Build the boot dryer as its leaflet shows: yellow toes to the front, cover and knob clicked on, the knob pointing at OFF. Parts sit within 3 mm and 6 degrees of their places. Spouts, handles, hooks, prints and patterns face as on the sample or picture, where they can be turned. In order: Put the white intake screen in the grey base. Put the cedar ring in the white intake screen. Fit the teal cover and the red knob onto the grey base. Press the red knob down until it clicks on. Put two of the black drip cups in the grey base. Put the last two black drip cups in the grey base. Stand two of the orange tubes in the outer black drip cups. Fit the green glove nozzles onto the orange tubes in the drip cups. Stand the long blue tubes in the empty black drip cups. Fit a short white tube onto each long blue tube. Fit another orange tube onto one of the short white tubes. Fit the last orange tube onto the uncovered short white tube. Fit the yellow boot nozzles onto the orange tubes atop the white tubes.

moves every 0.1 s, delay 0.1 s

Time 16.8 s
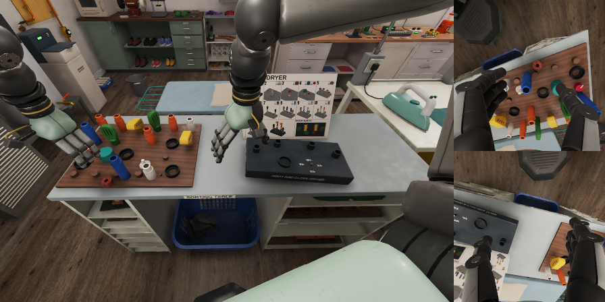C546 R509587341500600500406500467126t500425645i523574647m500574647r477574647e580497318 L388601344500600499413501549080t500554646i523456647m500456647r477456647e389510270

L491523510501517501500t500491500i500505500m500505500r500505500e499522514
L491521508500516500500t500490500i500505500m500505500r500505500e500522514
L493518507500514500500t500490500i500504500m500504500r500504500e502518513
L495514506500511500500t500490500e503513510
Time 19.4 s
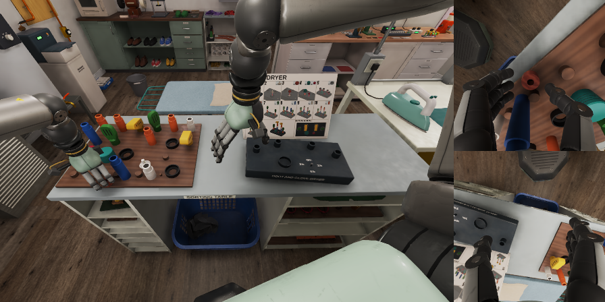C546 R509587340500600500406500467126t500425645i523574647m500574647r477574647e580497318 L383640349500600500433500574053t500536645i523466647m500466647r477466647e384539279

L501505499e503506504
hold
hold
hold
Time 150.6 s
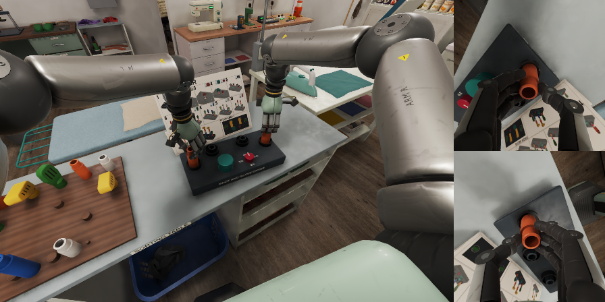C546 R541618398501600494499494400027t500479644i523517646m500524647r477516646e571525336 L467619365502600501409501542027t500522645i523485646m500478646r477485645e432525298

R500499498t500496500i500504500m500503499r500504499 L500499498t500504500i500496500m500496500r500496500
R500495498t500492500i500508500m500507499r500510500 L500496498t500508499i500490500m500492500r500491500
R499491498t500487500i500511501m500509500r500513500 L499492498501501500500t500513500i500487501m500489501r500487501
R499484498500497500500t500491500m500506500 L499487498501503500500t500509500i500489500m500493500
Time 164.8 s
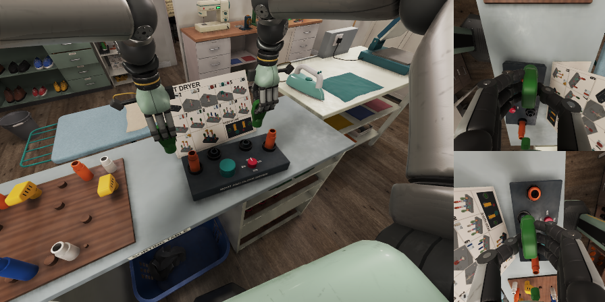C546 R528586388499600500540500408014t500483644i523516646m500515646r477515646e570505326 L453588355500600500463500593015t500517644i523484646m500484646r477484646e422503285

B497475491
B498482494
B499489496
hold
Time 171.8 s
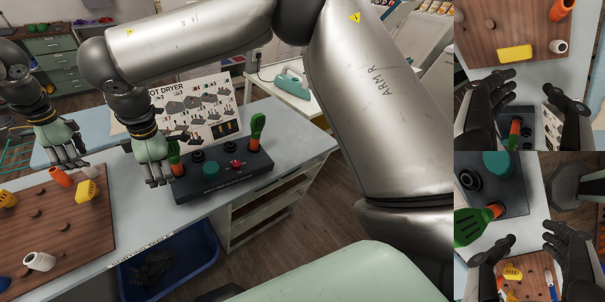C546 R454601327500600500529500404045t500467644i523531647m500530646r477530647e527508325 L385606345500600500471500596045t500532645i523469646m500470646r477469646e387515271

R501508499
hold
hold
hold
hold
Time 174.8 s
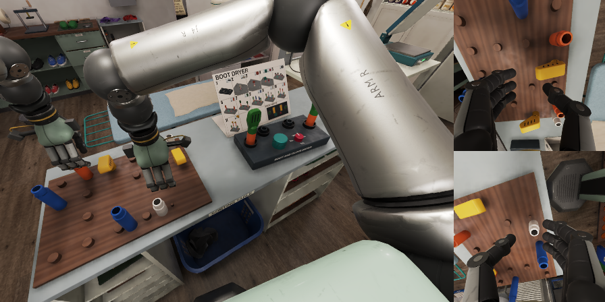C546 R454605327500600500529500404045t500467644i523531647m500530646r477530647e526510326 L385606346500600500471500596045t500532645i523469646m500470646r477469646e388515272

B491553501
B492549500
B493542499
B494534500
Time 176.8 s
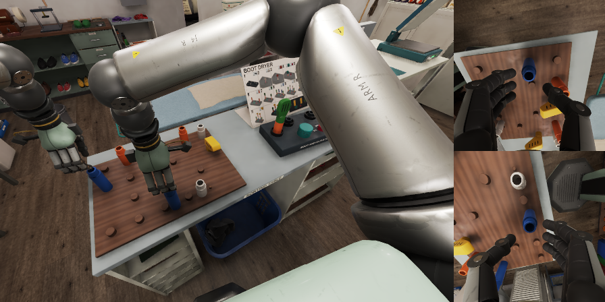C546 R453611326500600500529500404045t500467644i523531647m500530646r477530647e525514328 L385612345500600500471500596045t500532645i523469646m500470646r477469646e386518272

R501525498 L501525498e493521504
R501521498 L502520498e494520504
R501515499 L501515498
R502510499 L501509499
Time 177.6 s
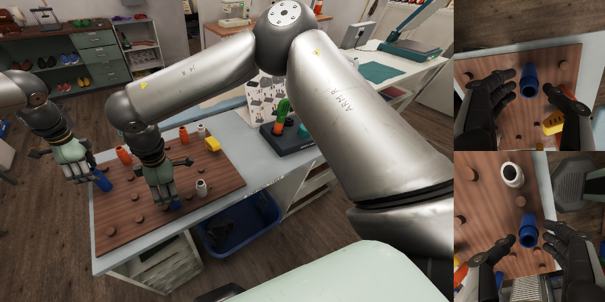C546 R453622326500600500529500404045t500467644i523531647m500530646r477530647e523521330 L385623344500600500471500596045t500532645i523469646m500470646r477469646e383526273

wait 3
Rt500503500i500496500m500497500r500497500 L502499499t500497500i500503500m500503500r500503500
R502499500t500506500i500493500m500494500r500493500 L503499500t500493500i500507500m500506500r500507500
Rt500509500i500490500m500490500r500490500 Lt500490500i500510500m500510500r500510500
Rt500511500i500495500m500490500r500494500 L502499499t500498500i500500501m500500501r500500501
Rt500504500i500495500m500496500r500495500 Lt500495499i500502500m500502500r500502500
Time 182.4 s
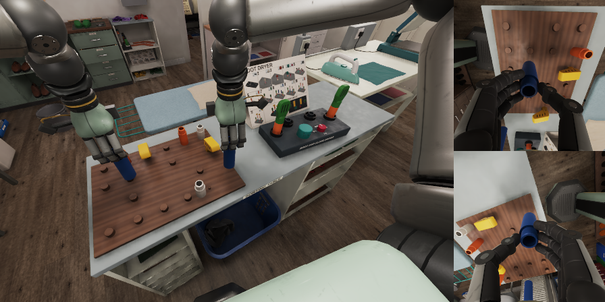C546 R501589348501600500524500403026t500478645i523516646m500521647r477516646e573500325 L423590337500600500458500591025t500522645i523483646m500479647r477483646e396503270

Rt500510497m500490497 Lt500494499i500501500m500507498r500501500 B506465505
Rt500508498m500491498 Lt500492498i500503500m500508498r500502500 B507458506
Rt500506498i500501500m500491498 B508453508
Rt500505499m500492498r500501501 L502499499t500495498i500501500m500507498 B509448509
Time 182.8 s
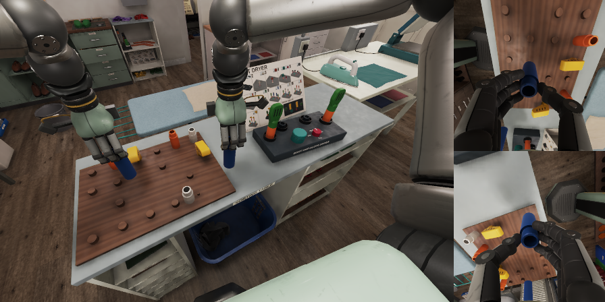C546 R501589348500600500523500403025t500479645i523513645m500522648r477514645e573500325 L423590337499600500458500591024t500520645i523484646m500478647r477484646e397502270

Rt500503499 Lt500496499m500506498r500499500 B510443509
Ri500501501m500492498r500502501 Lt500497499i500499500 B511439510
Rt500502499i500501501m500493498 Lt500498499i500498500 B512436511
Lm500506498r500499500 B512433511
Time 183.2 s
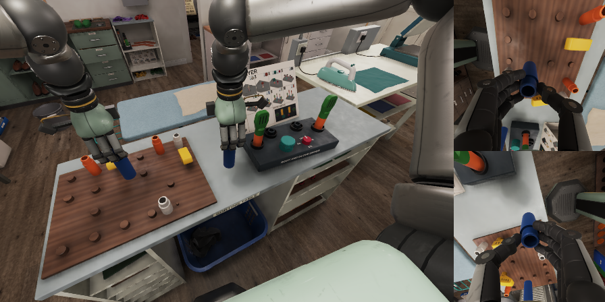C546 R501589348500600500523500403026t500479645i523515646m500522648r477515646e571500324 L423590337499600500458500591024t500520645i523485646m500478648r477484646e395502269

Ri500501500r500501500 B512430511
Lt500498499m500505499r500499500 B513429512
Rt500504499m500492498 Lt500496499i500501500m500506499r500501500 B513429512
Rt500506499i500499500m500491498r500499500 Lt500494499m500507499 B513429511
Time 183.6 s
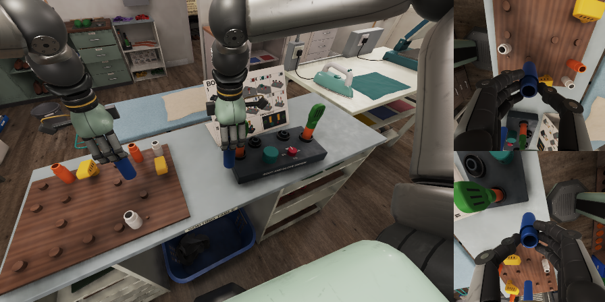C546 R501589348500600500523500403026t500478645i523516646m500522648r477516646e573500326 L423590337499600500458500591025t500521645i523483646m500478647r477483646e397502270

Rt500507498i500498499m500491497 Lt500493498i500502500m500508498 B512431511
Rr500498499 Lt500494499m500507498 B512432511
R499499498t500506499i500499500m500492498r500499500 Lt500496499i500501500m500506498 B512434511
Rt500504499i500501501m500493498r500501500 Lt500497499i500499500r500499500 B512438510
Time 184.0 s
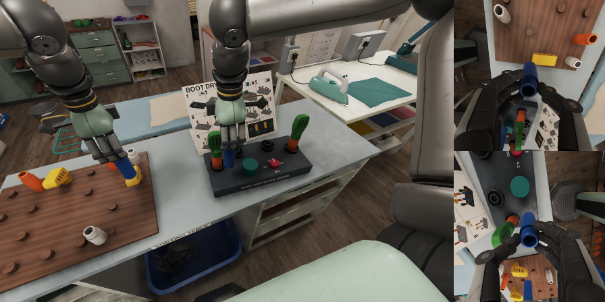C546 R501589348500600500523500403025t500478645i523514645m500521647r477515646e573500326 L423590337499600500458500591024t500520645i523485646m500478648r477484646e397502270

Lt500498499 B511441510
Rt500503499m500493498 Li500498500m500505498 B510445509
Ri500501500m500494498 Lr500499500 B508452508
Rt500502499r500501500 Lt500498499 B507457507
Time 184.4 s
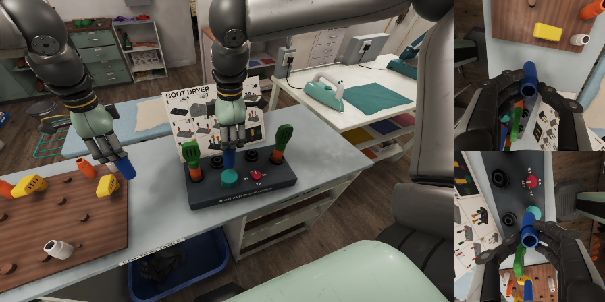C546 R501589348500600500523500403026t500478645i523515646m500522648r477516646e572500325 L423590337499600500458500591025t500521645i523483646m500479647r477483646e395502269

Lm500505499 B506463506
Lt500496499i500501500m500506499r500501500 B505469505
Rt500506499i500499500m500493498r500499500 Lt500493498m500507498 B504477504
Rt500509497i500498499m500492497r500498499 Lt500492498i500502500r500502500 B503484503
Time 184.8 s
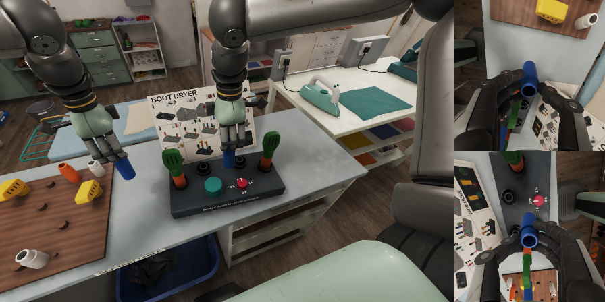C546 R501589348500600500524500403026t500477645i523516646m500521647r477517646e570500324 L422590336499600500458500591025t500521645i523483646m500479647r477483646e394502269

Rt500510497i500497499m500491497r500497499 Lt500493498 B502491501
Rt500508498m500492498r500498500 Lt500496499i500501500m500506498r500500499
Rt500506498i500499500 Lt500498499i500499500r500499500
Rt500505498i500501500
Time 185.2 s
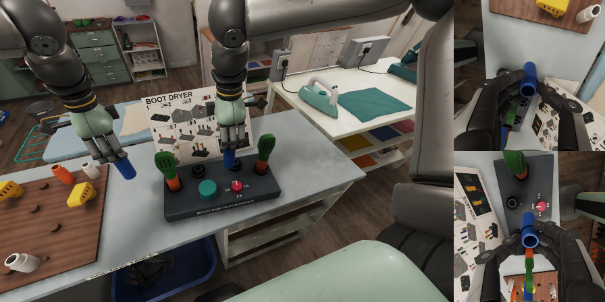C546 R501589348500600500524500403025t500479645i523514645m500522647r477514646e570500323 L422590336499600500458500591024t500520645i523485646m500478647r477485646e393502268

Rt500503499m500492498r500501500 Lm500506499
Rt500502499i500502500r500502500 Lt500498499i500499500m500505499r500499500
Rm500493498 Lt500497499m500506498
Rm500492497 Lt500496499
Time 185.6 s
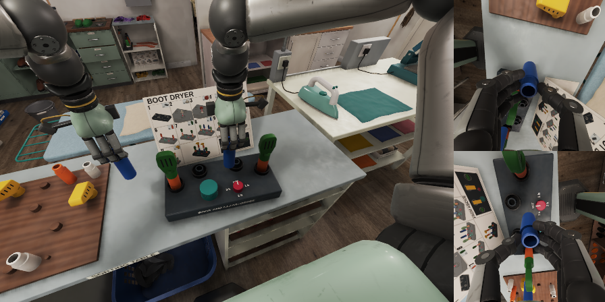C546 R501589348500600500523500403026t500478645i523515646m500522648r477515646e571500324 L423590337499600500458500591025t500521645i523483646m500478647r477484646e394502269

Rt500506498i500499500m500491497r500499500 Lt500495499i500501500m500507498r500501500
Rt500510497i500497499m500489497r500497499 Lt500493498i500502499m500507498
Rt500513496i500496499m500489497r500496499 Lm500508498r500502500
R501500501t500512496 L502499501m500507498
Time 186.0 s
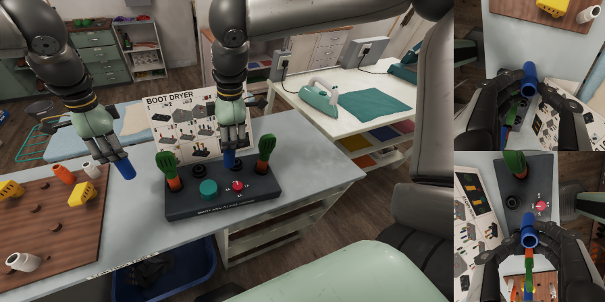C546 R501589348500600500523500403025t500478645i523515645m500521647r477515646e571500324 L423590337499600500458500591024t500521645i523484646m500479647r477484646e394502269

R503502506t500509497i500499500m500489497r500499500 L507498506t500495499
R506505513t500505498i500501500m500490497r500501500 L514497514t500496499i500499501m500506499r500499500
R509509520t500503499i500502501m500491497r500502501 L521497524499500499500t500497499
R512511525499500500500t500502500i500503501r500503501 L528496531t500498499r500498500e542498527
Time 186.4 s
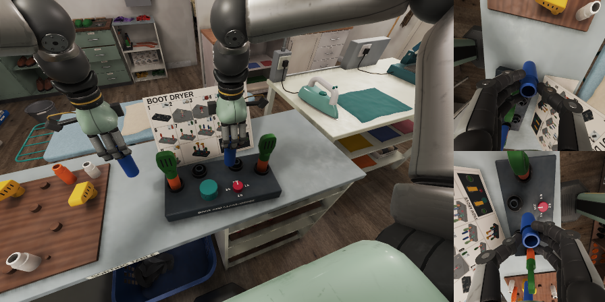C546 R503591352500600500524500403025t500480644i523513645m500523648r477513645e571502325 L427590341499600499458500591025t500520645i523484646m500478647r477485646e401503275

R512511527t500502500m500492498 L533496535i500499500m500506498e551497528
R511510524 L537494533499500500500m500505498
R508506516 L540496525499500499500i500499500
R504503509t500503499i500501500r500501500 L544497515t500496499i500501500m500506498
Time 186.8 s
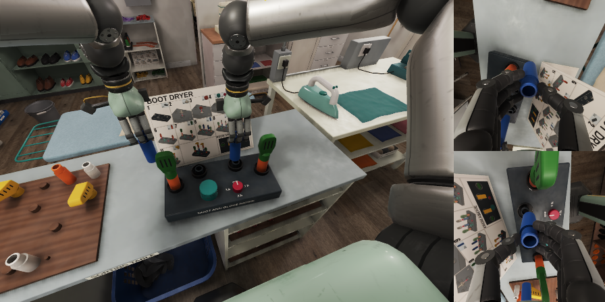C546 R507596363500600499523499403026t500478645i523515646m500522647r477515646e570505327 L441588356500600497458503591025t500521645i523483646m500479647r477483646e422504285

Rm500494498 L546498504500499499500t500493498i500502500m500507498r500502500
R499499499r500501500 L548500496499499499500t500492498m500508498
Rm500493498 L546504493499500499500
Rt500505498m500492498 L540510494t500495499m500507499
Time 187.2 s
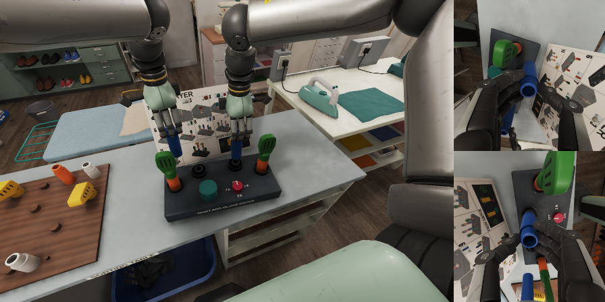C546 R507596365500600499524499403026t500477645i523515646m500521647r477516646e570506327 L462588358501600496457504590024t500520645i523485646m500478647r477485646e434506290

Rt500507498i500499500r500499500 L529516495499500499500t500497499i500499500m500506498r500499500
L518519496t500498499
Rt500508498i500498500m500491498r500498500 L507517497i500498500m500506498
Rt500507498i500499500m500492498 L501512497500500499500t500498499r500499500
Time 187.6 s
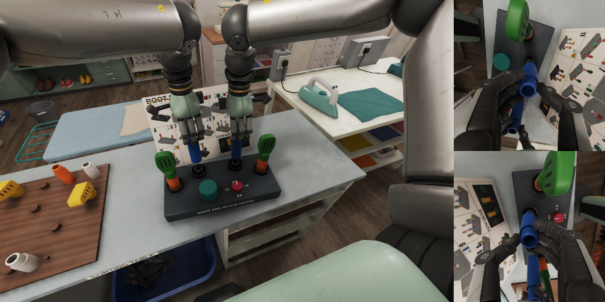C546 R507597365500600499524499403025t500478645i523515646m500522647r477515646e569506327 L473595357502600494457506590025t500521645i523484646m500478647r477484646e437510293

Rt500505499 L499505498r500499500
Rt500503499i500501500m500492498r500501500
Rt500502499i500502500m500493498 Lt500495499i500501500m500507498r500501500
Rr500502500 Lt500494499i500502500m500508498
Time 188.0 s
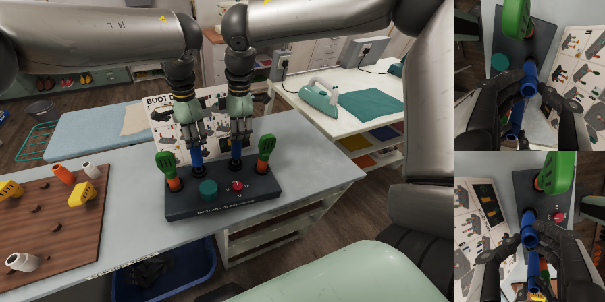C546 R507596365500600499524499403026t500478645i523514646m500522648r477515646e570506327 L473598357503600494457506590025t500521645i523483646m500478647r477483646e437511293

Rm500494498 Lt500493498
Rm500493498 Lt500495499i500501500m500507499
R498499497t500506498i500499500m500491497r500499500 L497499497t500496499m500506498
Rt500509497i500497499m500490497r500497499 Lt500497499i500499500m500506498r500499500
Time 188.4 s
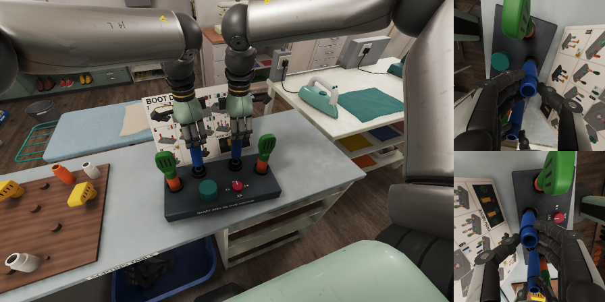C546 R507596365500600499523499403026t500478645i523516646m500521647r477516646e570506327 L473598357503600494457506590024t500520645i523485646m500478648r477484646e436511293

Rt500510497 Lt500498499
Rm500490497 Li500498500
Rt500508498i500499500 Lr500499500
Rt500506498m500491497 Lt500498499m500505499
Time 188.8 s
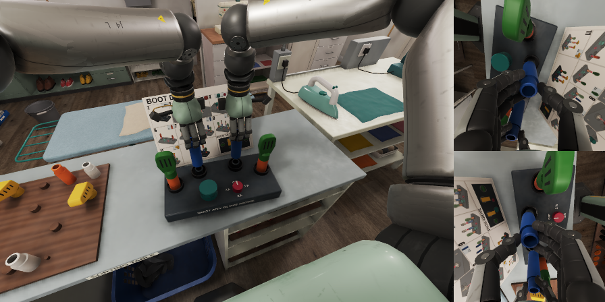C546 R507597365500600499524499403025t500479645i523513645m500522647r477514645e570506327 L473598356503600494457506590025t500521645i523484646m500479647r477484646e436511293

Rt500505499i500501501r500501501 Lt500496499m500506499
Rt500504499m500492498 Lt500494499i500501500r500501500
Ri500502501 Lt500493498i500502500m500507498r500502500
Rt500503499r500501500 Lt500494498
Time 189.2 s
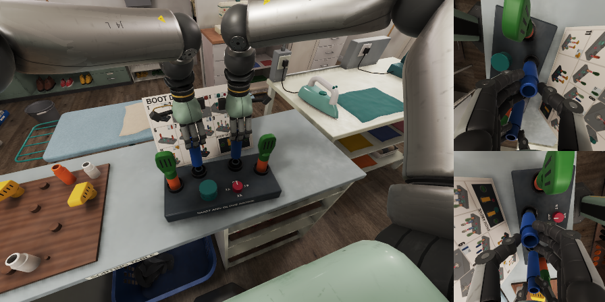C546 R507597365500600499524499403025t500479645i523514646m500522647r477515646e570506327 L473598356503600494457506590024t500521645i523483646m500478648r477483646e436511293

Rt500502499m500493498r500502500 Lt500496499i500501500m500506498r500501500
Ri500502500 Lt500497499i500499500r500499500
R499499499 Lt500498499m500506498
R499505499499500499500t500505499i500500499m500492498r500499500 L500505498502500500500r500498500
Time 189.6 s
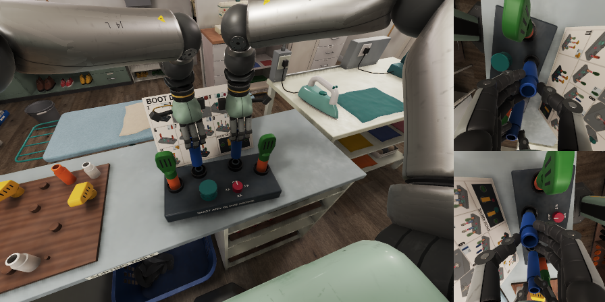C546 R507597365500600499524499403026t500478645i523516646m500521647r477516646e569506327 L473598356503600494457506590024t500520645i523484646m500478648r477484646e436511293

R499512498t500508498i500498500m500491498r500498500 L500512497503500500500t500498499
R499516498t500511497i500496499m500489497r500496499 L499517497503500500500
R499517498t500510497r500497499 L499517498t500496499m500506498r500501500
R499515498t500507498i500499500m500491498r500499500 L500515498t500494498i500501499m500507498
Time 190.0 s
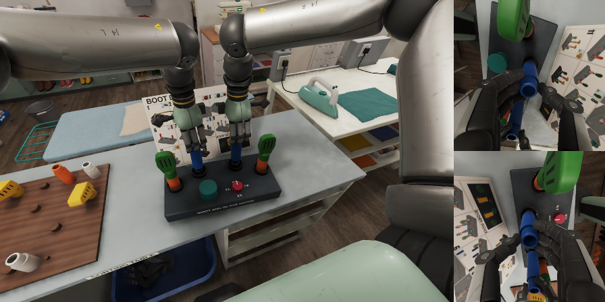C546 R507602365501600498524498403025t500479645i523514645m500522648r477514646e569509330 L473604356503600498457503590025t500521645i523483646m500479647r477483646e432514294

R500512498t500504498i500501500m500492497r500501500 L500512497t500493498i500502499r500502499
R500511498t500503499i500502501m500492498r500502501 L500511498501500500500
R500512498t500502500i500503501m500493498r500502501 L499512498i500501500m500508498
R499513499 L499513499r500501500
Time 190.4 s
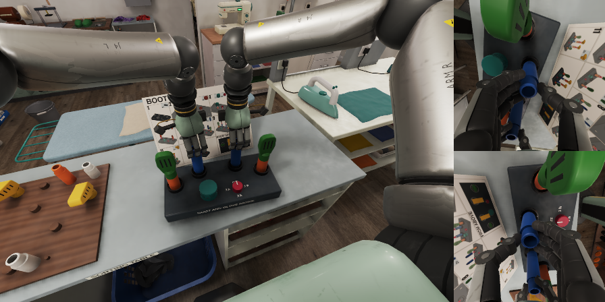C546 R507608365501600498523498403025t500479645i523514646m500522647r477514646e568512331 L473609356503600499457502590024t500520645i523485645m500478647r477485645e431517296

R499514500499499500500e495506504 L499514499m500507498
R500513500t500503499r500501500e496505503 L499514499
R500511500500500500500e497505503 L499511499
R500508499m500495499r500501500 L499507499
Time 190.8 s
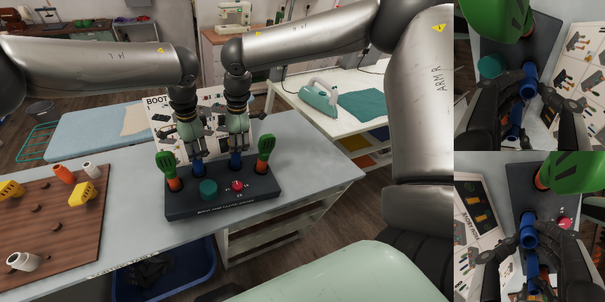C546 R507612365501600497524497403025t500478645i523516646m500521647r477515646e567513332 L473613356503600499457502590024t500520645i523485645m500478646r477485645e431519297

L499506499t500493498m500508499
R500506500t500505498i500499499m500493499r500499499 Li500501500
Rt500508498i500498499m500492499r500498499 Lr500501500
Rt500510497i500497499m500490499r500497499
